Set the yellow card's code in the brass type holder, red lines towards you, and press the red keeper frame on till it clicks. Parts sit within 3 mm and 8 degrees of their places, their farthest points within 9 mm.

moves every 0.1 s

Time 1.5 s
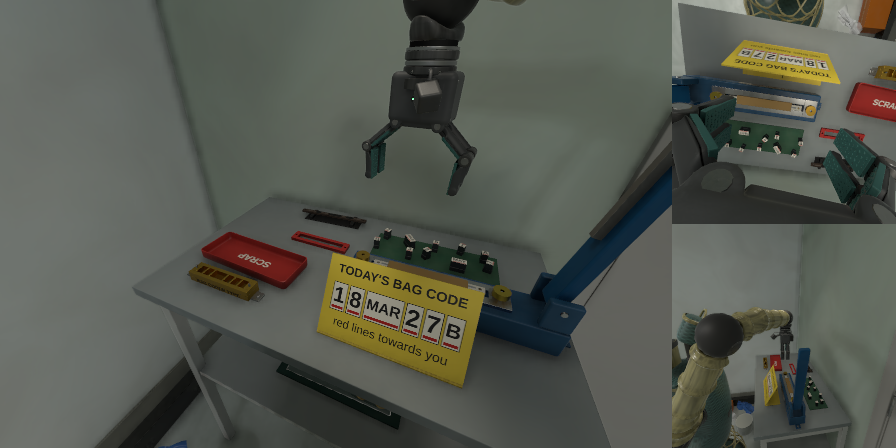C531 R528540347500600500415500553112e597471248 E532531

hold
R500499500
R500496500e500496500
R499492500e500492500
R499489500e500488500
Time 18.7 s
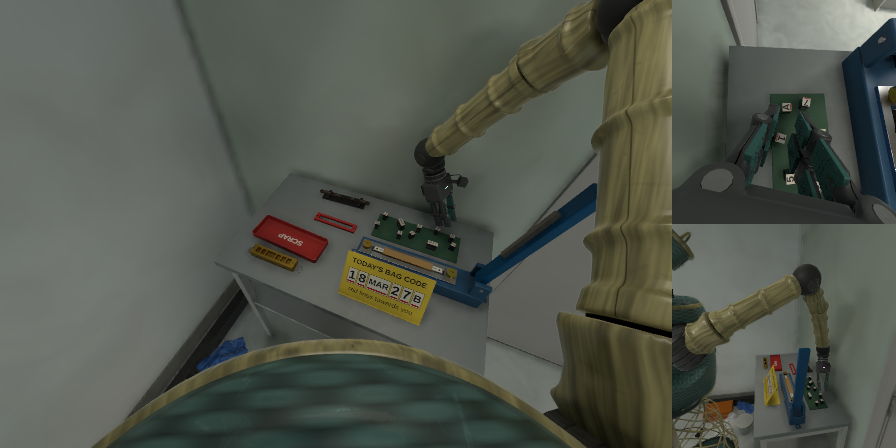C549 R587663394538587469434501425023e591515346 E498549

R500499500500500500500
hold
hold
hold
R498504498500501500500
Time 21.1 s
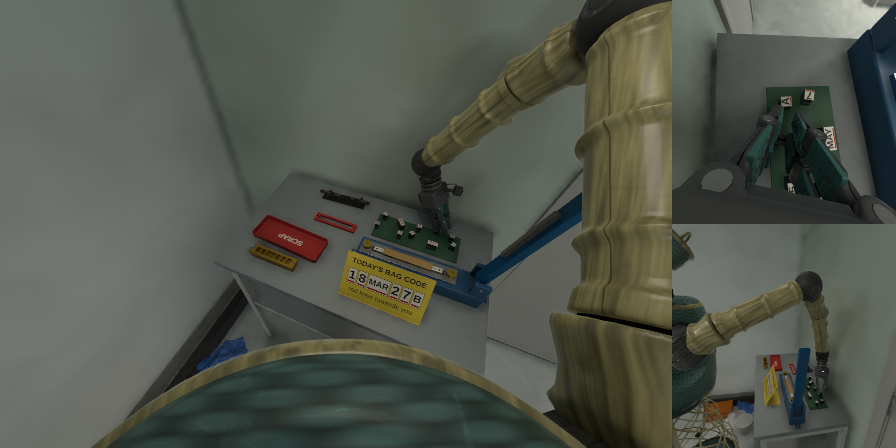C549 R587670393537587467432501426015e590520349 E498549

R493470498500504501500
R485467497499507500500e502481489
R474474496499513500500
R467485495499517500500
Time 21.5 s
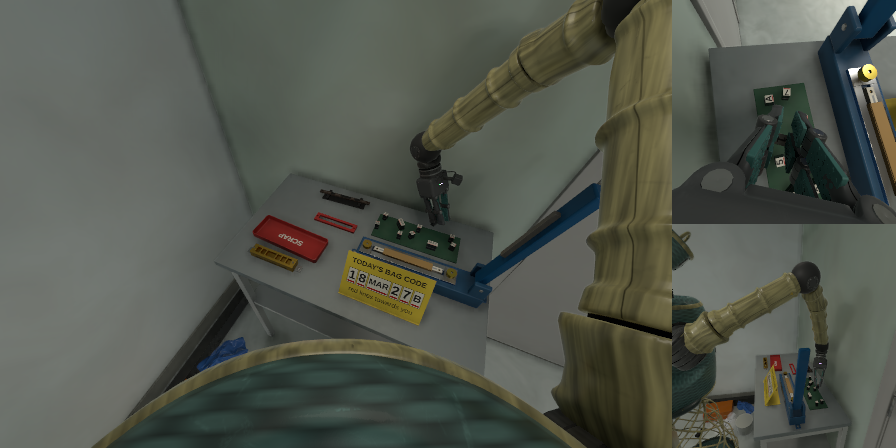C549 R579658392531587462422501437015e591513345 E498549

R464492494499519500500
R463495494499519500500
R462495494500519501500e493501502
R463495494500519501500e495500501
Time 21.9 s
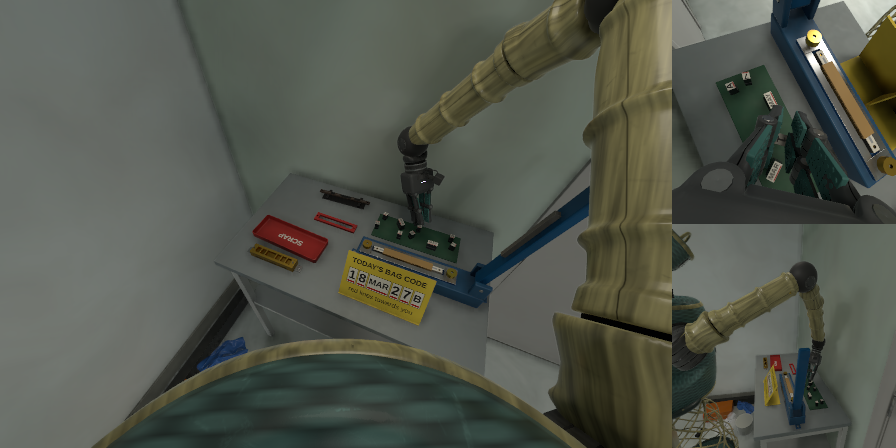C549 R563655389520587454408500461015e586512346 E498549

R464495494500520500500e494500502
R463496495500520500500e493499502
R462496495500519500500e493499501
R462496495500519501500
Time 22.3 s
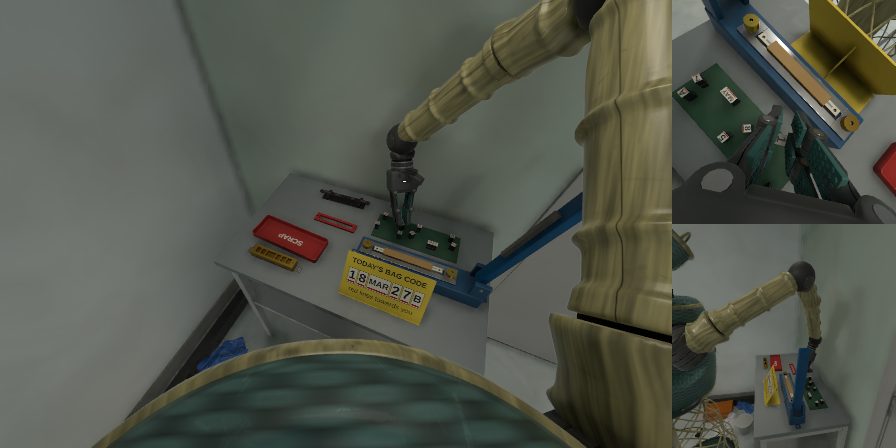C549 R547653387506587451401501489015e582511347 E498549

R463495495500519501500
R463495495500519501500
R463495495500520500500
R463495495500520500500
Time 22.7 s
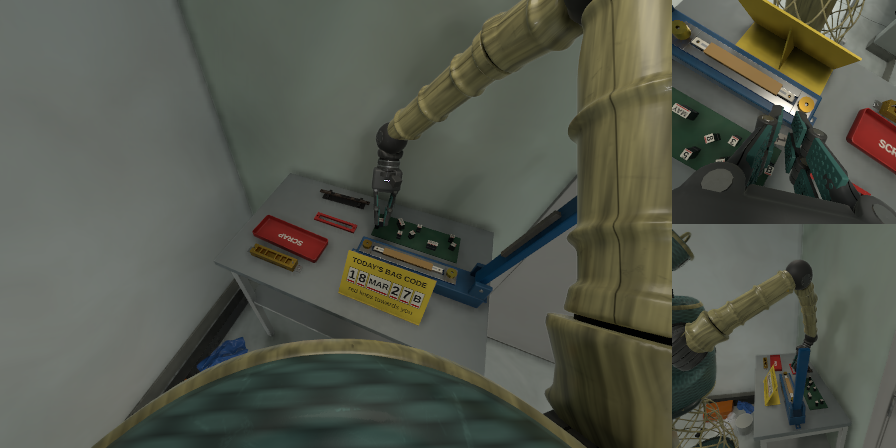C549 R531651385492587451402501518015e578509347 E498549

R463495495500519501500
R463496495500519501500e495496499
R463497496500519500500e494496499
R463499496500519500500
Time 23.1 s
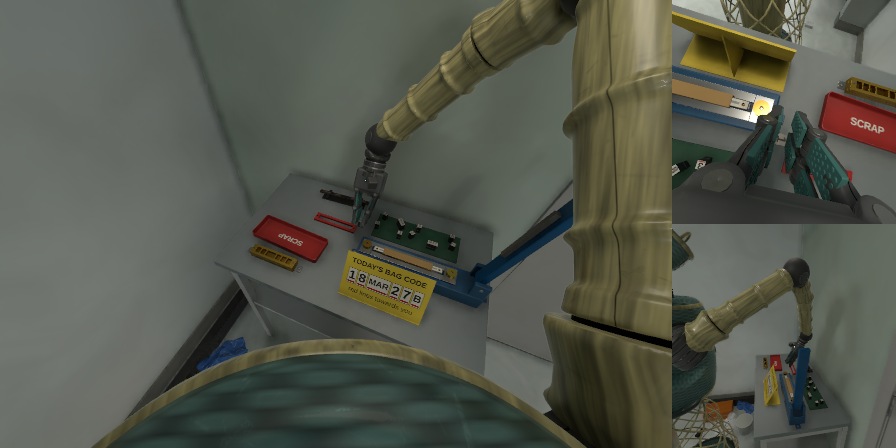C549 R515650383478587455411501545015e574507346 E498549

R463502496500519501500
R463504496501519501500
R464505496501519500500
R464505496500520500500
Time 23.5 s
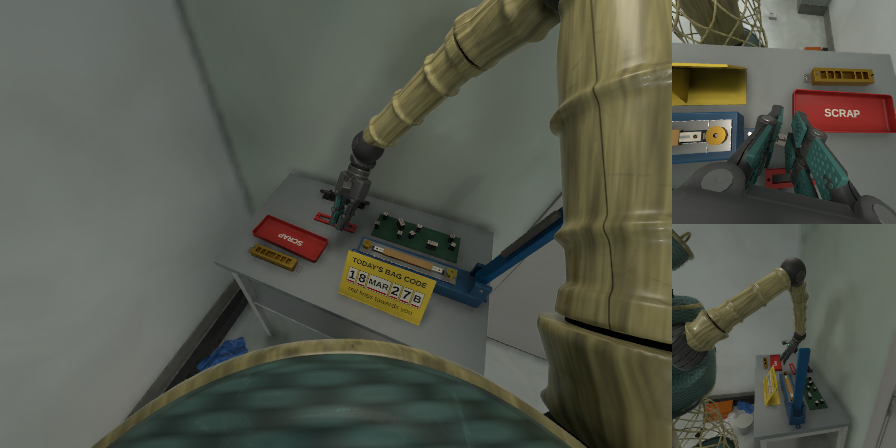C549 R499652381466587463427501568015e568506346 E498549

R464505497500520500500
R464505497500519500500
R464504497501519501500
R464505496501519501500
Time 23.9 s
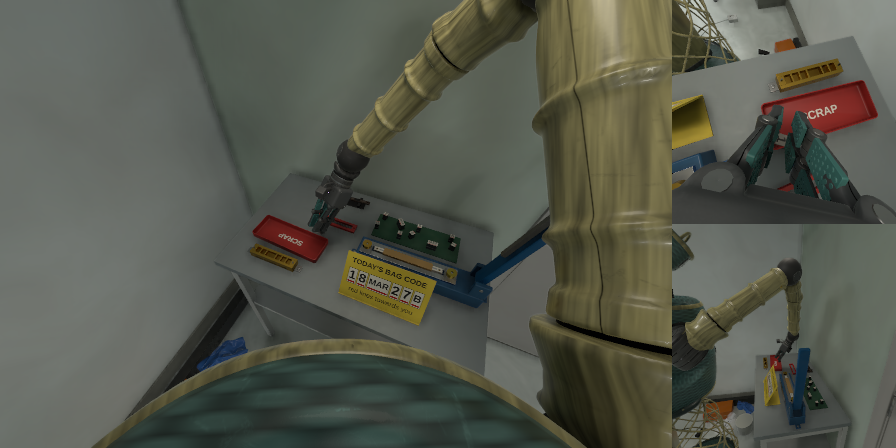C549 R483654379457587475450501587015e561505347 E498549

R464505496501519500500
R464505497500519500500
R464505497500519500500
R465505497501519500500
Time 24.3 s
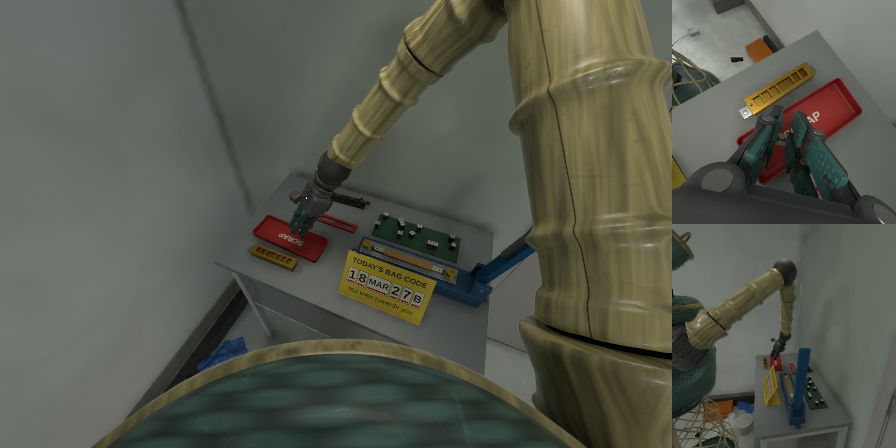C549 R468656378452587488476501597015e552505347 E498549

R465504497501519500500
R465505497501519500500
R465505497500519501500
R465505497500519501500
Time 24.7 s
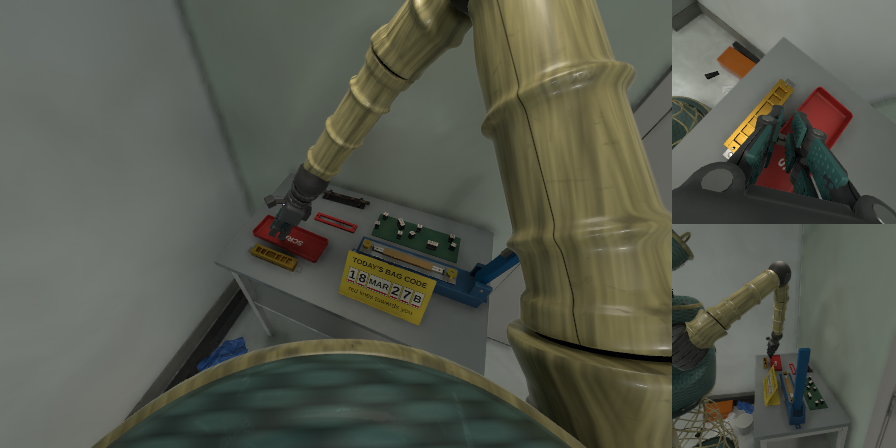C549 R453658377450587502505501600015e541506347 E498549

R465505497501519500500
R466505497501519500500
R468505497501517500500
R473506498500515500500
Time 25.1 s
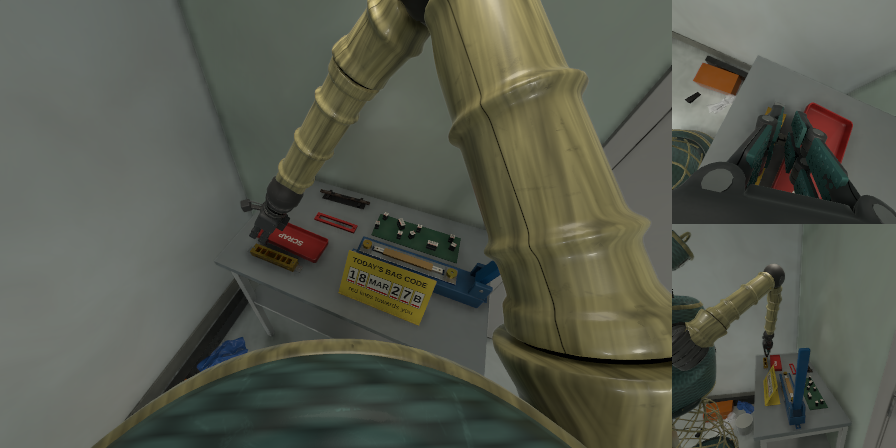C549 R439661376453587515531500595015e529508346 E498549

R479506498500512500500
R486505498501508500500
hold
R499501499500501501500
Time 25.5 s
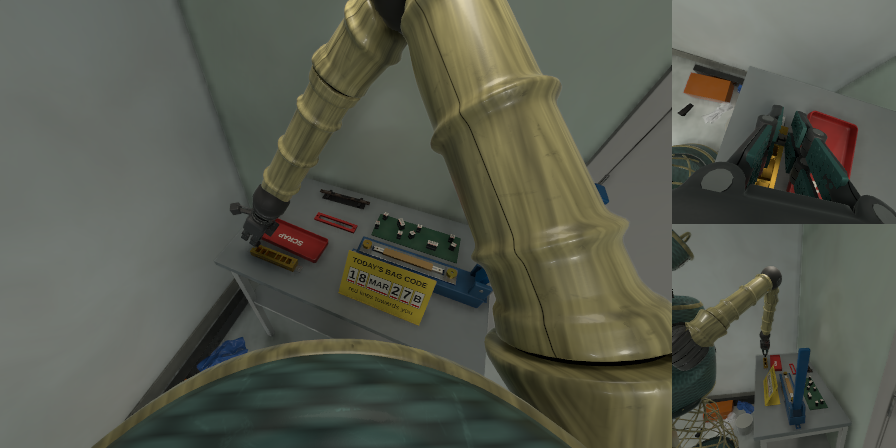C549 R434662375455587520540500592015e522510346 E498549

R500500500
hold
hold
R500501498
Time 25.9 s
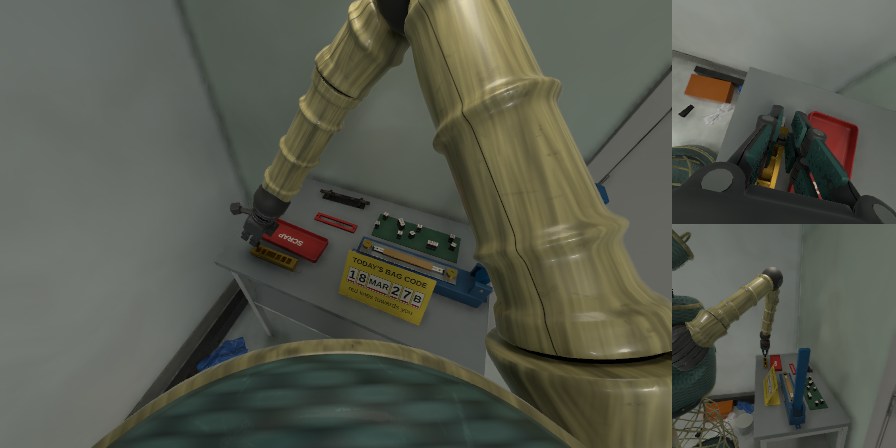C549 R433662375454587520540500591015e524511346 E498549

R501503497
R501507498500500501500
R500509499e504511507
R500510499e501511506
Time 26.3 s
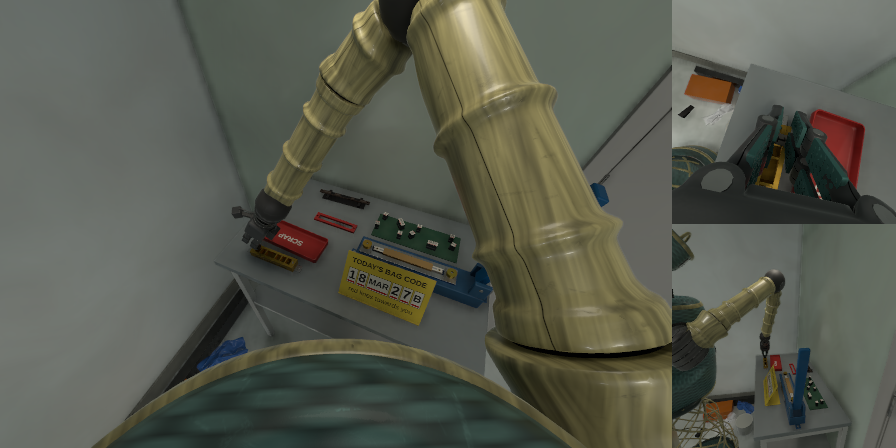C549 R433665374453586520540501591015e525514348 E498549

R500508499
R500508500
R500508500
R500507500
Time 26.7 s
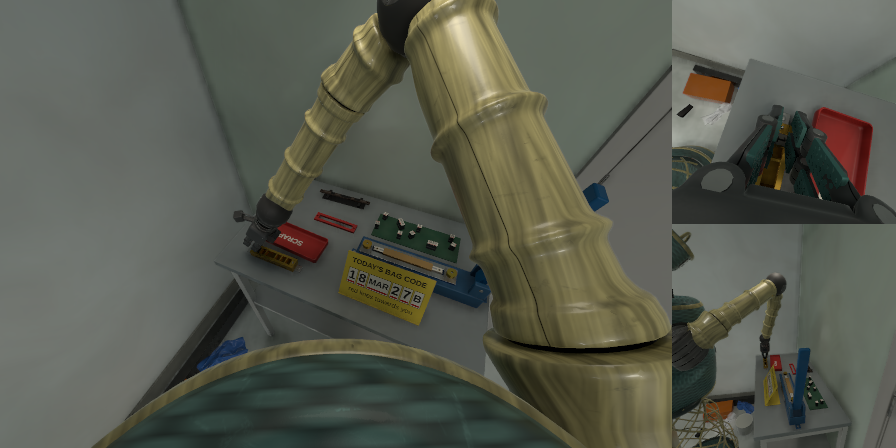C549 R433669374453586520540501591015e526518350 E498549

R500504500
R500502500
hold
hold
R500501500500500500510
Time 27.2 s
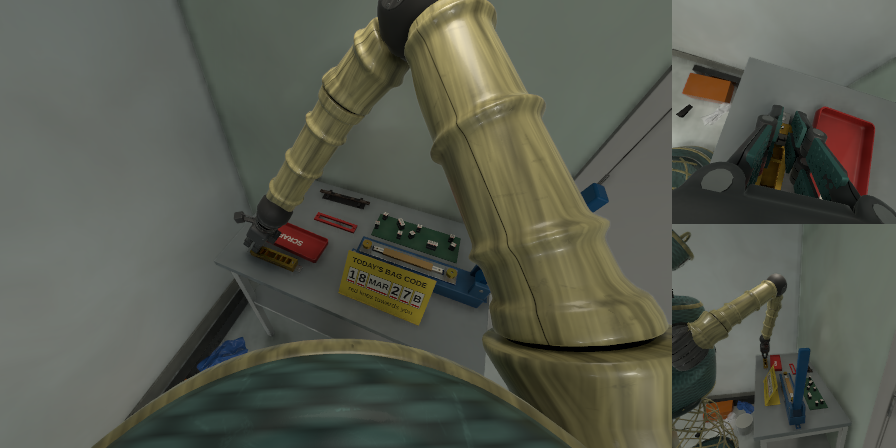C549 R433670374453586520540501591015e526519351 E498549

R500501500500500500509
hold
hold
hold
hold
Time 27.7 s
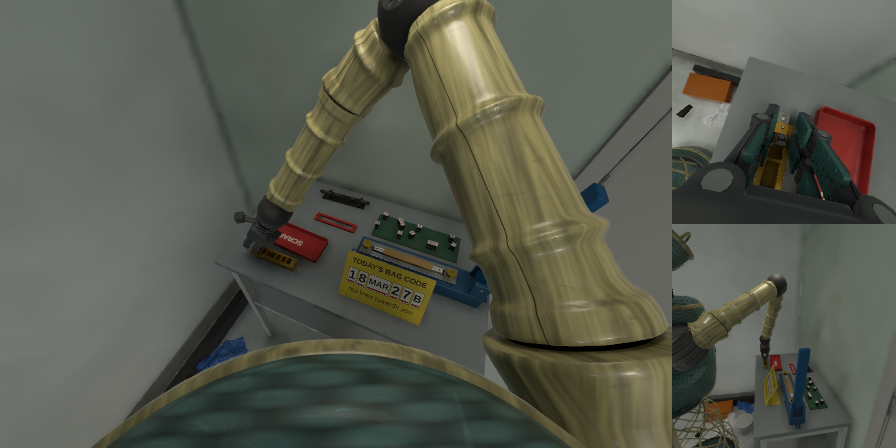C549 R434670374453586520540501591024e526519351 E498549

R501490500
R503480500501498500500
R511475500501493500500
R521478501500488499500
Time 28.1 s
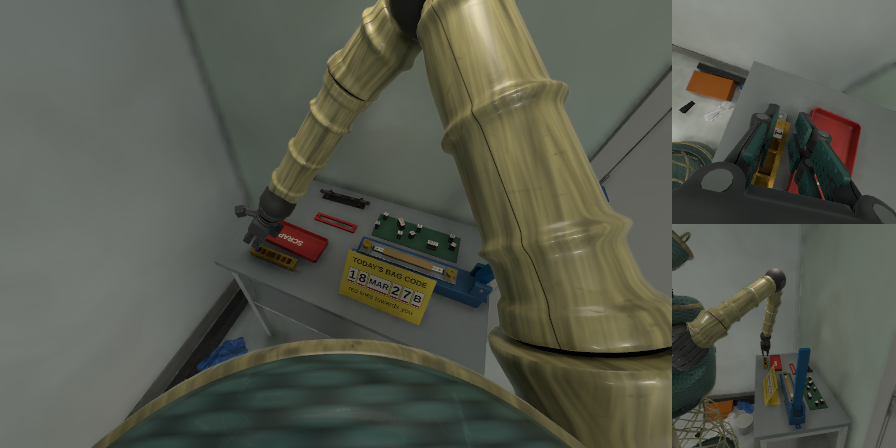C549 R437662374452586518534500594024e528513349 E498549

R529485503500483499500
R533492503500481500500
R534496503499481500500
R534497503499481500500
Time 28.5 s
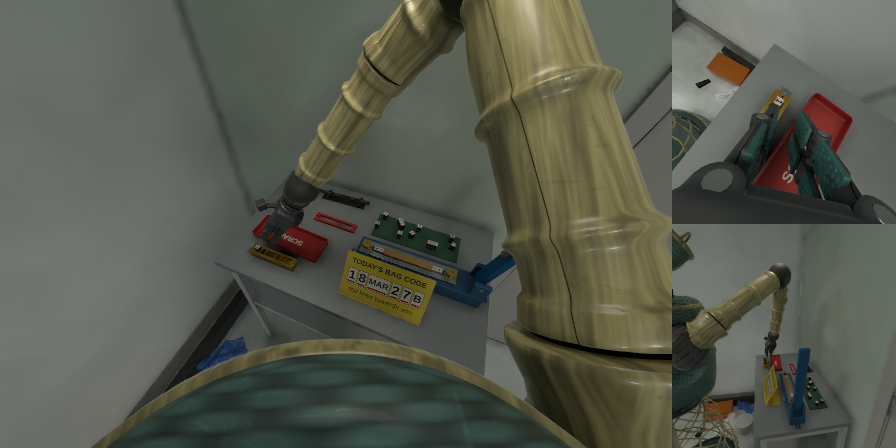C549 R451659376449586504507500600024e539508347 E498549

R534497503500480500500
R534497502500480500500
R535497503500481499500
R535497503500481499500
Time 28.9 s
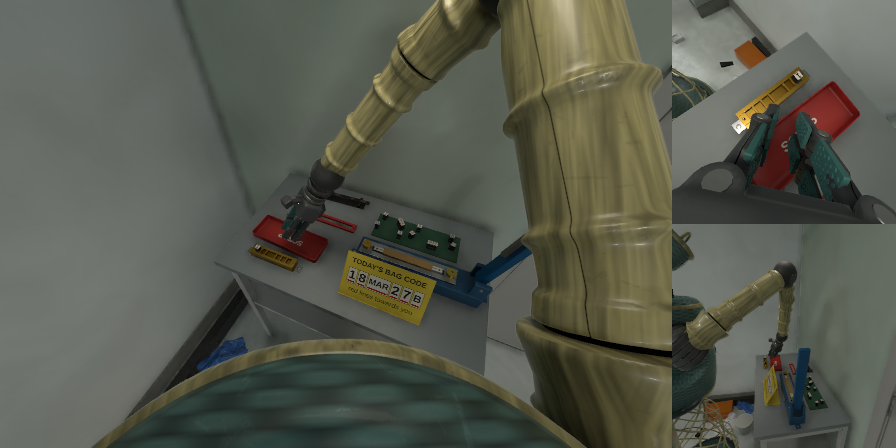C549 R466658377451586490478499598024e551507348 E498549

R534497503500481499500
R535497504500481499500e521502501
R536498504500480500500e521503501
R535498503500480500500e518503501
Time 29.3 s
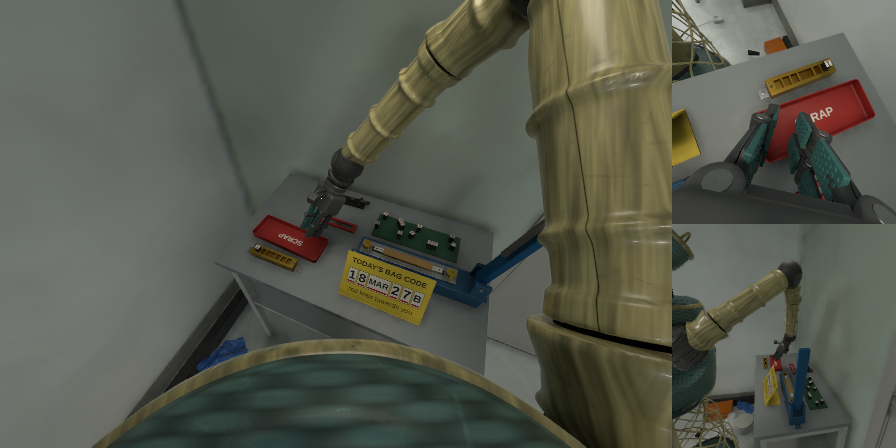C549 R481656378456586476451499587024e560507348 E498549

R534497503500481499500e515502500
R534497503500481499500
R535497504500481499500
R536497504499481499500
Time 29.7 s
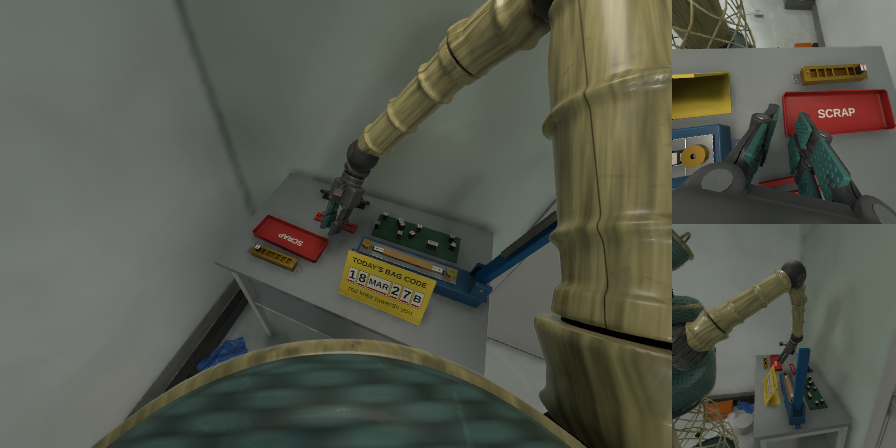C549 R497655380465587465428499570024e567508348 E498549

R535497504500481499500
R534498503500480500500
R535499503500480500500
R536501504500481499500
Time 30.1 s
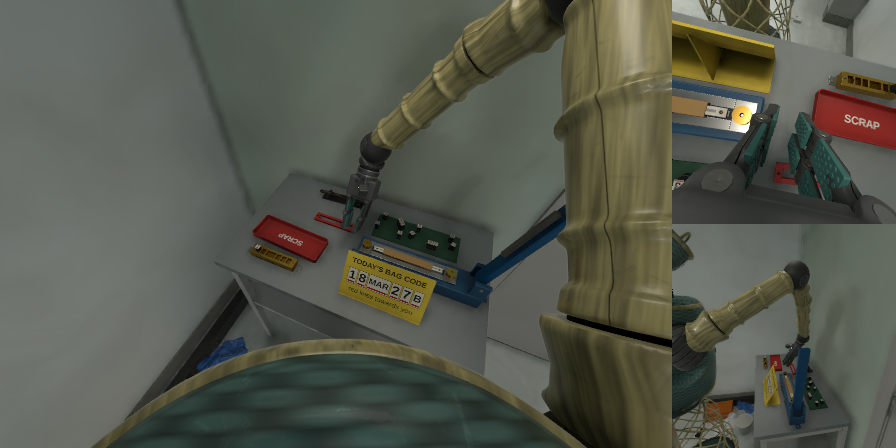C549 R513655381476587456411499546024e573509348 E498549

R536503505500481499500
R535504505500481499500
R535505504500480499500e509507502
R535505504500480499500
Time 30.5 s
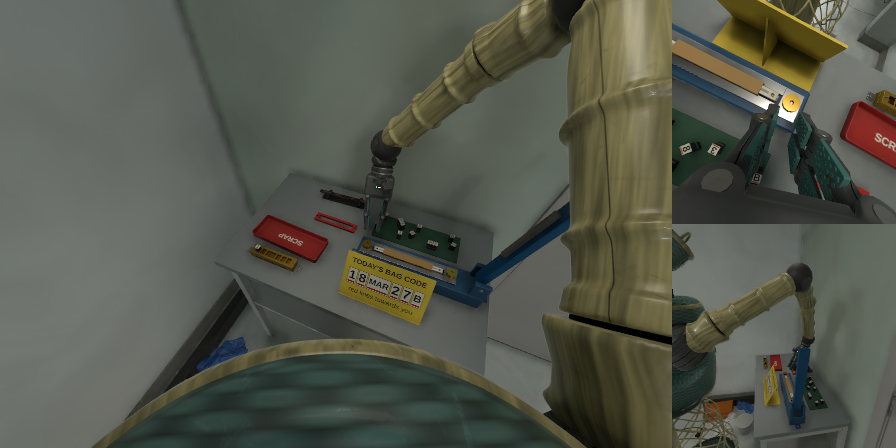C549 R529656383491587451402500519024e577512348 E498549

R536504505500481500500
R535504505501481500500
R535504505501480499500
R535504505500481499500
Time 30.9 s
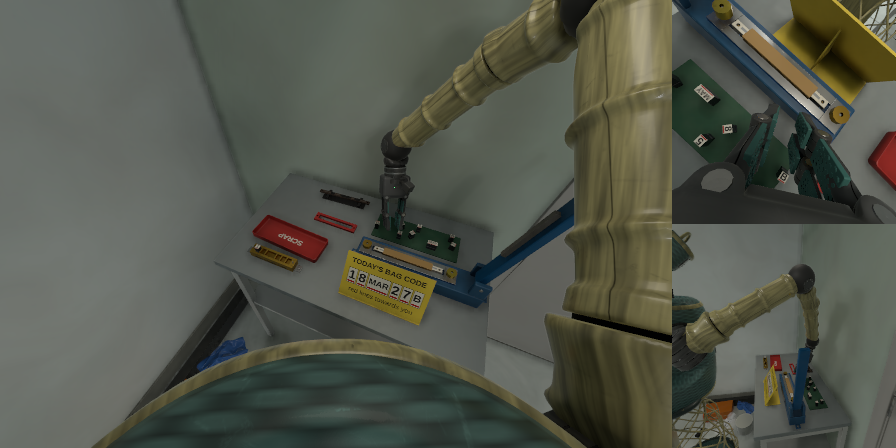C549 R544658386505587451401500490024e580513349 E498549

R535505505500481499500
R535505505500481499500e508503500
R532506505501482499500
R528507505501484500500
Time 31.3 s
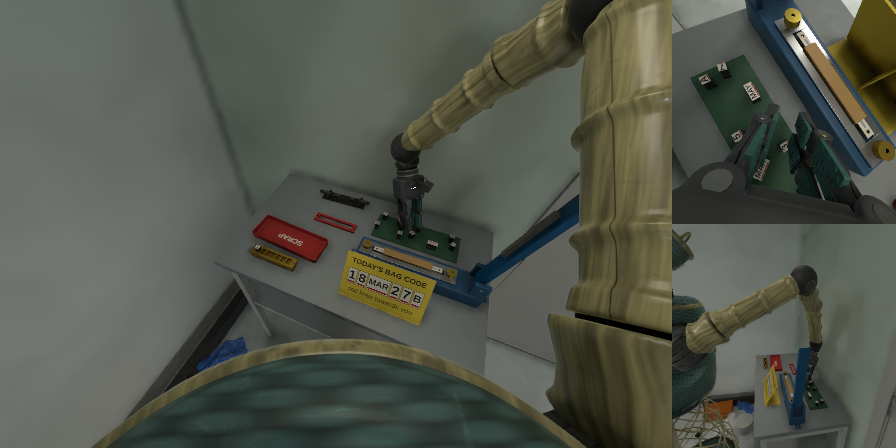C549 R559661388518587455407500463024e584515348 E498549

R521507504500488500500
R513505502500492499500
R506503501
hold
